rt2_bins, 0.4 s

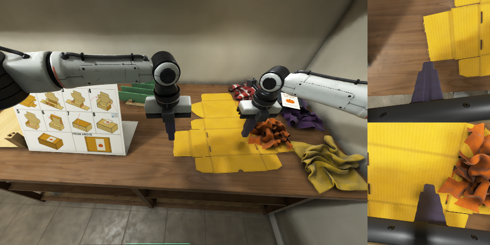R 507 -261 56, 0 0 -100, 5 -100 0, 0. L 450 45 116, -1 0 -100, 4 -100 0, 0. Base. Head 0 49. Camera 148 0 535, 66 0 -75, 0 -100 0

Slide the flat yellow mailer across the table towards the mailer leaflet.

0 128 128 119 128 128 128 255 164 69 85 128 128 130 255 128 128 128 128 128
